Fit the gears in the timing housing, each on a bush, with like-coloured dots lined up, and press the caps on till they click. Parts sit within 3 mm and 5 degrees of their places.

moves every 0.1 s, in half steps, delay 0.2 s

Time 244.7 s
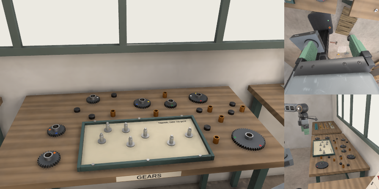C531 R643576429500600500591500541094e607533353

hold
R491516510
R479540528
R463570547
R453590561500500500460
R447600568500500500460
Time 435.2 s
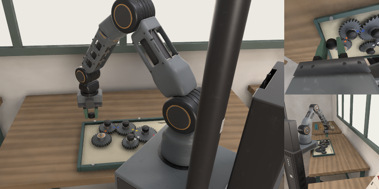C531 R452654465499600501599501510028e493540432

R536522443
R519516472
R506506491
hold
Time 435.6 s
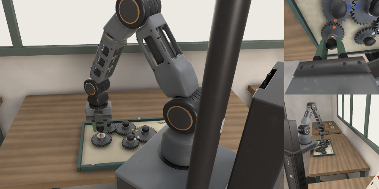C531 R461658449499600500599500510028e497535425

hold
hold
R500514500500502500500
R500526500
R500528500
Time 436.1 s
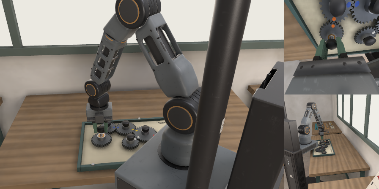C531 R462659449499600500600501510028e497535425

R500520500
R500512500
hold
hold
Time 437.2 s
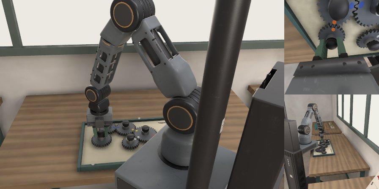C531 R461664449500600500600500509034e493538427

hold
hold
R500484500
R502468500500502500460
R502474500500502500460
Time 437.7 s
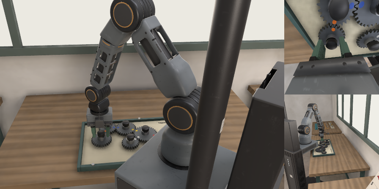C531 R461664449500600500600500509042e493538427

R500490500500500500460
hold
hold
R500500500500500500465
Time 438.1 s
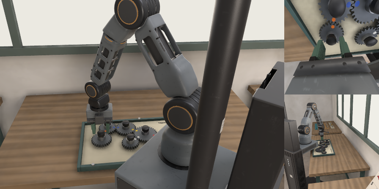C531 R461660449499600500600501509039e496536426

hold
hold
hold
hold
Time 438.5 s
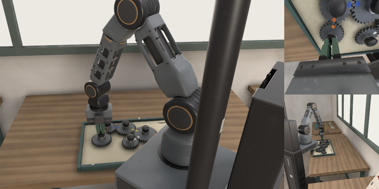C531 R461660449499600500600500509003e496536426

R502502500
R502508500
R500514500
R498516500
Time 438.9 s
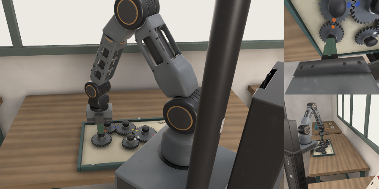C531 R462660449499600500600500509000e496536426

R498522500
R498528500
R498530500
R498532500
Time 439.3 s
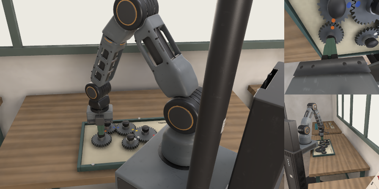C531 R462661449499600500600501509000e495537426

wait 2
R498508500
R498480500
R500440498
R505406497500500500540
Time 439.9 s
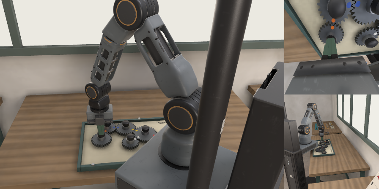C531 R462661449500600500600500509000e495537426

R509398496500500500540
R512398494500500500540
R516398491500502500540
R516404491500502500540
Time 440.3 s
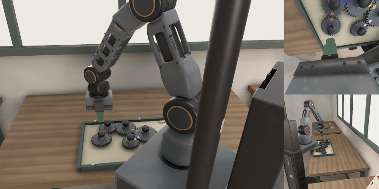C531 R463642448500600500600500509003e506529419

R512424494500500498540
R507448497500500498540
R502472499500500500540
R502490500500500500540
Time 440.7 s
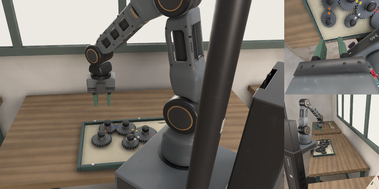C531 R466624447500600501600500508039e521523410

R500500500498500500540
R500502500498500500533
R500500500500500500500
hold
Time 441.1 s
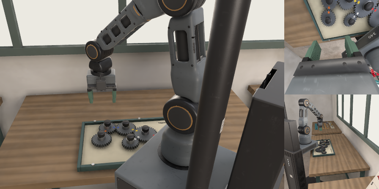C531 R466622447500600500600500508075e523523408

hold
hold
hold
hold
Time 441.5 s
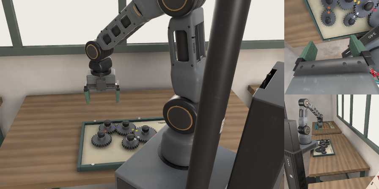C531 R466622447500600500600500508094e523523408

hold
hold
hold
hold
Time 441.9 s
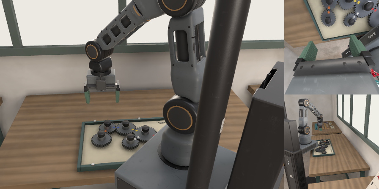C531 R466622447500600500600500508094e523523408

hold
hold
hold
hold
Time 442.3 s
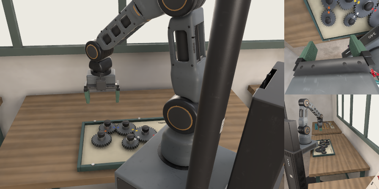C531 R466622447500600500600500508094e523523408

done
